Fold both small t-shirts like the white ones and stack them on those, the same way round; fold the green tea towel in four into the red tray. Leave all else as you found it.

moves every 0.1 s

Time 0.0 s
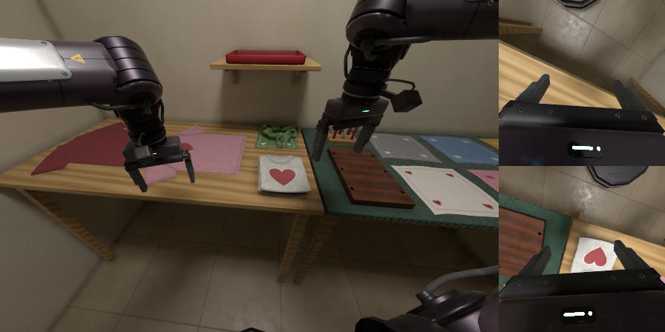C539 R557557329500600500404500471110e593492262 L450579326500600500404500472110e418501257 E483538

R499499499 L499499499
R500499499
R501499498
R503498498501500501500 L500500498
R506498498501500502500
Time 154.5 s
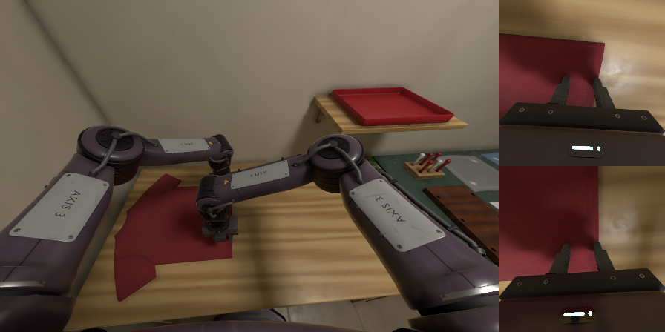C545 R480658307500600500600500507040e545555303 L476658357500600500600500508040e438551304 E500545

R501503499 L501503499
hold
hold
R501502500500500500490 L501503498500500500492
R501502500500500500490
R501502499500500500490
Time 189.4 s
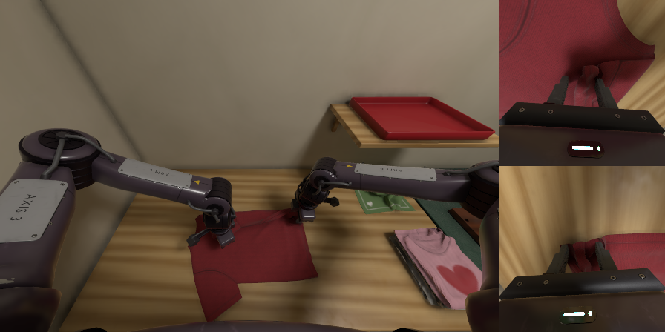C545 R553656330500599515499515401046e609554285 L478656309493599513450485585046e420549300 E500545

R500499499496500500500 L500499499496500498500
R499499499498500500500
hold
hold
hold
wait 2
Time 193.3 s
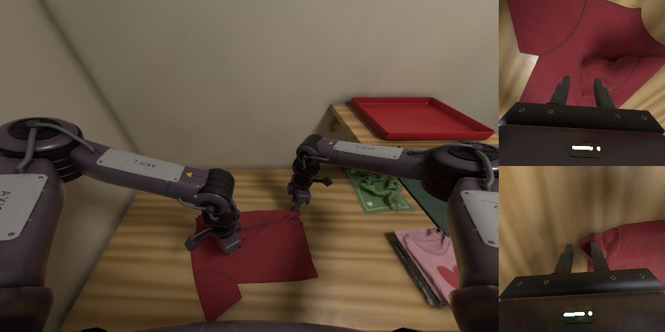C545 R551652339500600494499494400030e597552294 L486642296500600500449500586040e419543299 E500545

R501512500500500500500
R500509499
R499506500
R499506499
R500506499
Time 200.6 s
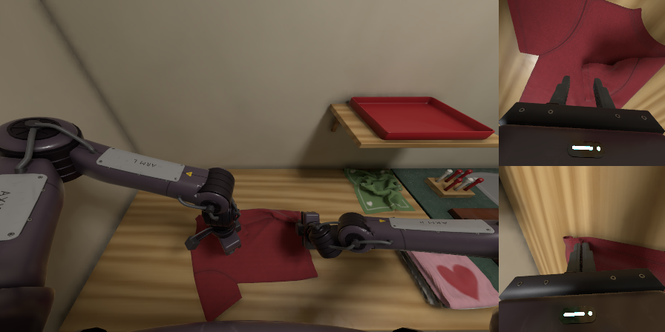C545 R554654322501579561499561421002e624560267 L486642297500600500449500586040e419543299 E500545

Re499502499
hold
hold
R499500499498499500512
R498500498496499500520
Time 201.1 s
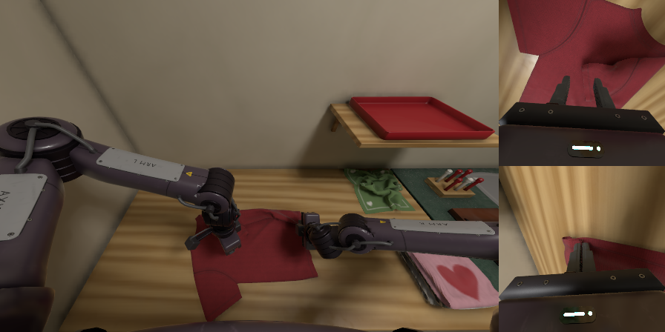C545 R554655321500580560500560420002e624560266 L486642297500600500449500586040e419543299 E500545

R499499498495500500500
R499498497494500500518
R500499496491500500500
R500500495489500500500
R499501493488501500500
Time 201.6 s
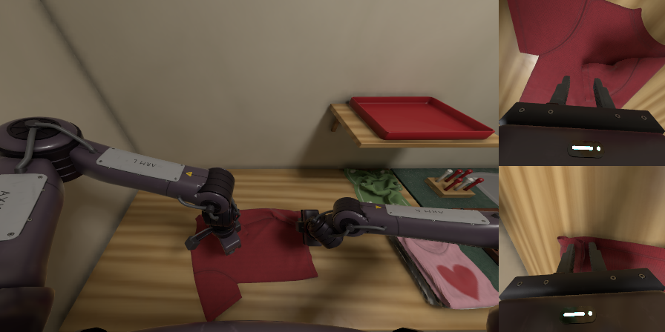C545 R554655320500588548500548412024e622560269 L486642297500600500449500586040e419543299 E500545

R499502491487501500500
R499501489486500500500
R500499489486500499500
R499495489486500499500
R498491490487500500503
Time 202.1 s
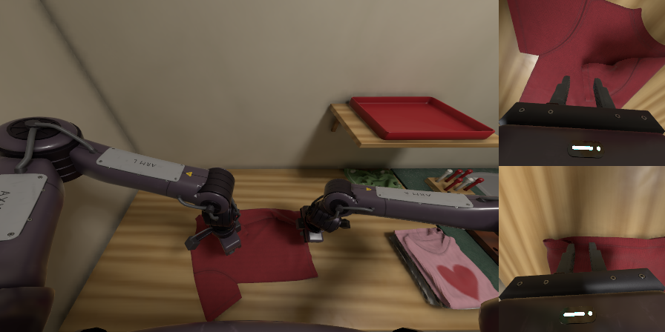C545 R554655315500597524499524403024e618558275 L486642297500600500449500586040e419543299 E500545

R495485493488500500503
R492480497488500500506e489489515
R486477499488500500500e483485520
R480477502489500500507e477479524 Le499500500
R475480505e473476524
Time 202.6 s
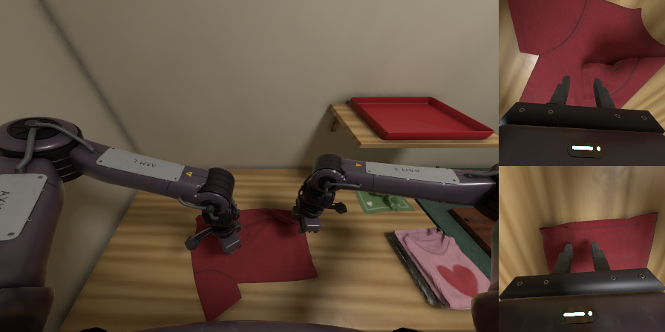C545 R548644314500600502499502400032e611551283 L486642297500600500449500586040e418543299 E500545

R474484505e474482520
R484491502e485491511
R495497500500500500500
hold
hold
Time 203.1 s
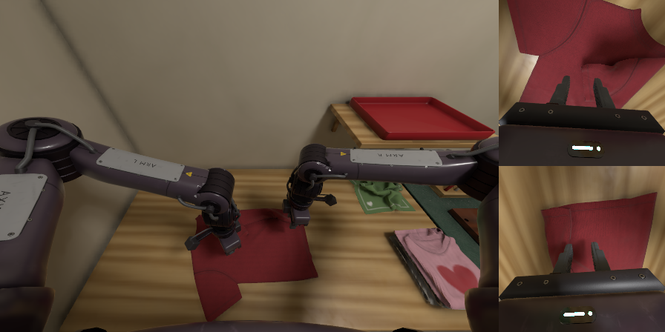C545 R541640315500600500499500400032e604545289 L486642296500600500449500586040e419543299 E500545

hold
hold
R497499503500500500496
R493500508501500500488
R490501513
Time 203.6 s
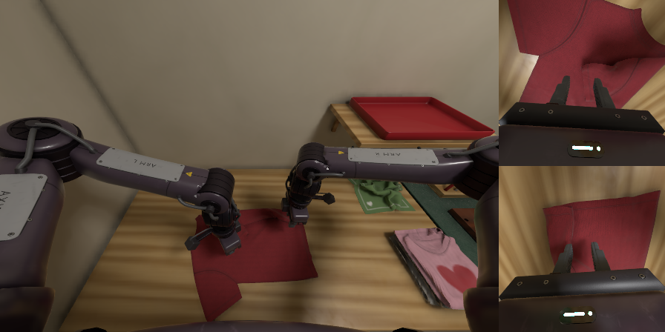C545 R540640317500600501499501400032e603546290 L486642296500600500449500586040e419543299 E500545

R488502516502500500480
R487502517502500500500
R487503516502500500489
R488504516502500500500
R488505516503500500495
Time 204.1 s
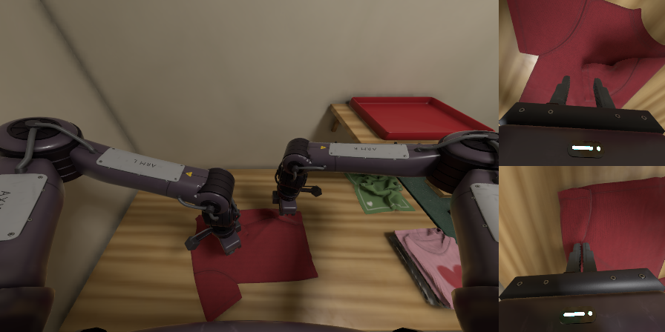C545 R534642327500600504499504400004e595547295 L486642296500600500449500586040e419543299 E500545

R488507516503500500500
R489509516503500500500
R490511515503500500500
R490513513503500500500
R493516508503500500500
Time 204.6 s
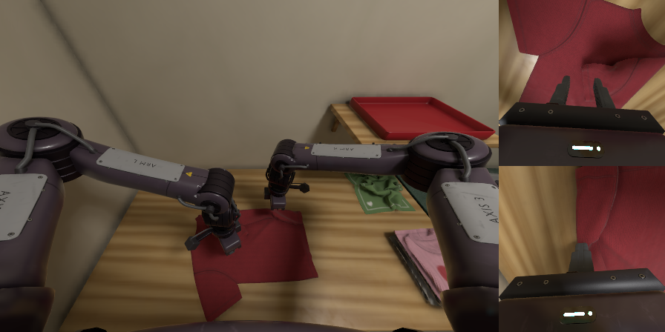C545 R528647335500600508499508400000e588550298 L486642296500600500449500586040e419543299 E500545

R496519502
R498517497e494508502
R499513492e497504501
R500507485
R500502479
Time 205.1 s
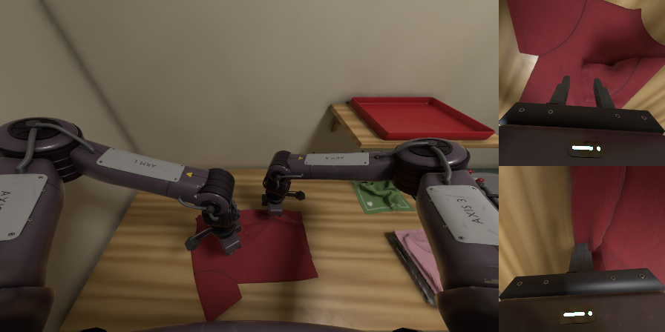C545 R526657333500599510499510401000e586554299 L486642296500600500449500586040e419543299 E500545

R500500476
R500500477
R501496478
R502492480500500500510
R504489482498500500508
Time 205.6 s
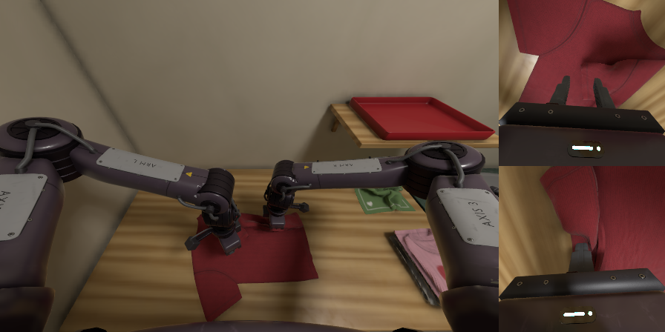C545 R527655322500599510499510401000e591554297 L486642296500600500449500586040e419543299 E500545

R507486485497500500510
R510484486496500500500
R511485486495500500516
R511486487496500500500
R512487487498500500507
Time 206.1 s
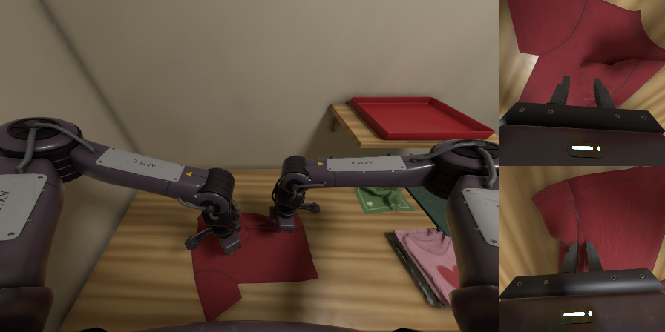C545 R532647314500600504499504400016e597550294 L486642296500600500449500586040e419543299 E500545

R513488485498500500500e512490492
R513489485498500500505e511491492
R512492487e510497492
R510493490499500500500
R508495492
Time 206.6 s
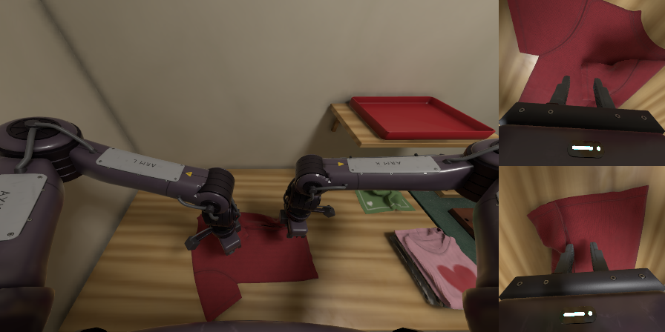C545 R538642307499600501499501400028e604547289 L486641296500600500449500586040e419543299 E500545

R506496494
R503498496499500499500
R500499498499500499503
R499500499500500500500
hold
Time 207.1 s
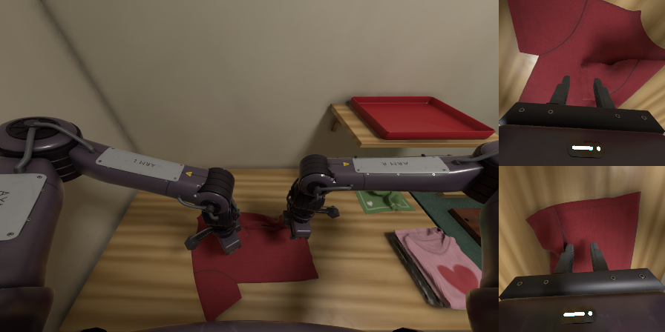C545 R540641306500600500499500400028e606546288 L486641297500600500449500586040e419543299 E500545

hold
R500499499500500500503
hold
hold
B499500500
B491497500
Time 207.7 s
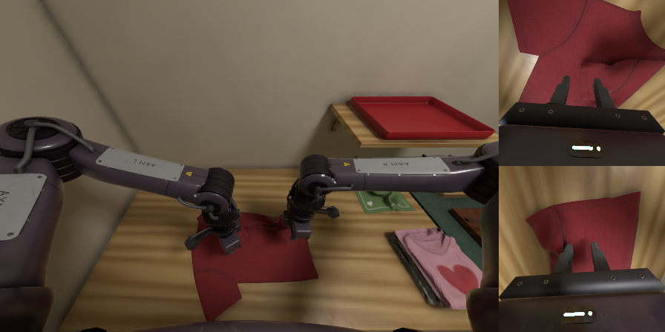C545 R540641306500600500499500400031e606546287 L486641296500600500449500586040e419543299 E500545

B477493499
B462489498
B454486497
B453486497
B460488497
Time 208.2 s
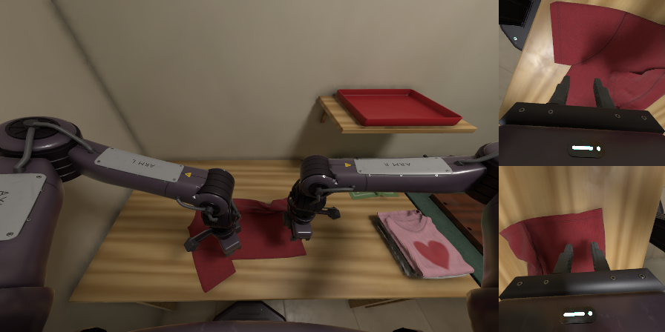C545 R540641306500600500499500400031e606546288 L486641296500600501449499586040e418543300 E500545

B473492498
B489496500
hold
hold
hold
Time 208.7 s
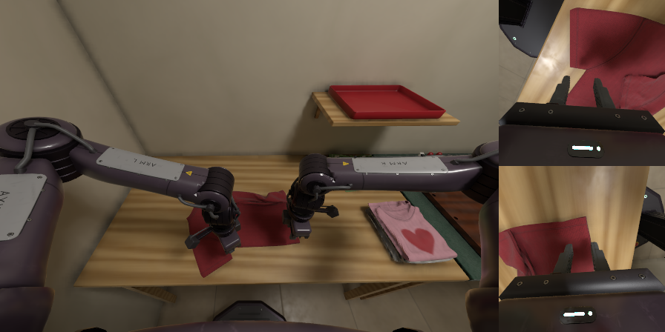C545 R540642306500600499499499400031e606546287 L486642297500600500449500586040e419543298 E500545

hold
hold
hold
hold
hold
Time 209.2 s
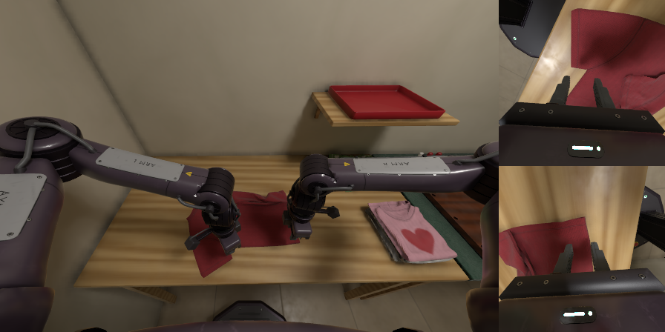C545 R540641306500600500499500400031e606546288 L486641297500600500449500586040e419543299 E500545

hold
R497499504500500500496
R494499510500500500490
R491499517
R489500523500500500485
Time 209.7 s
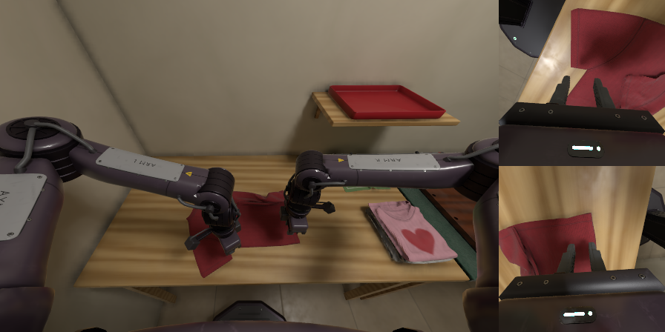C545 R538641311500600500499500400021e603547290 L486641297500600500449500586040e419543299 E500545

R488500525
R488499524501499500495e482494511
R489499524e479492511
R489499524501500500497
R489500524500500500500
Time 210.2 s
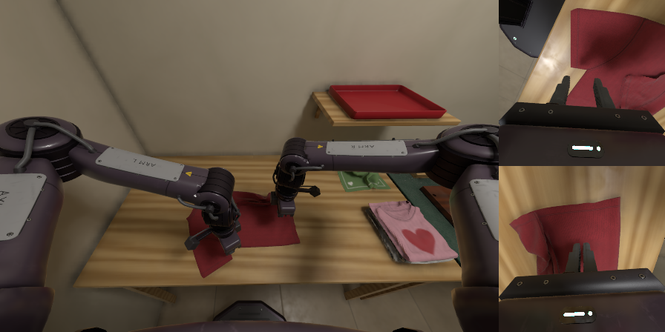C545 R532641324500600500500500400005e593544295 L486641296500600500449500586040e419543299 E500545

R490501525500500500495
R489501525
R489501525
R489502526
R489504527
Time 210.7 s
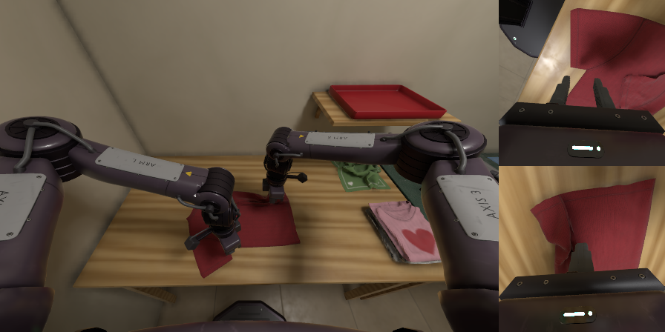C545 R526642340500600500500500400000e582546300 L486641296500600500449500586040e419543299 E500545

R489507524
R491509521
R493514517
R495518512
R497519506
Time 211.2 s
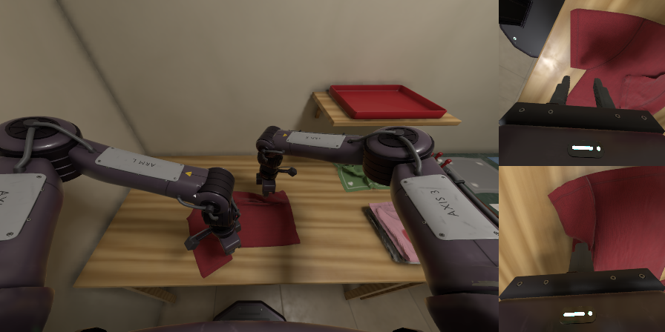C545 R521649351500600500500500400000e571551303 L486641296500600500449500586040e419543299 E500545

R499518502
R501515500
R501510499
R500505501
R500501503
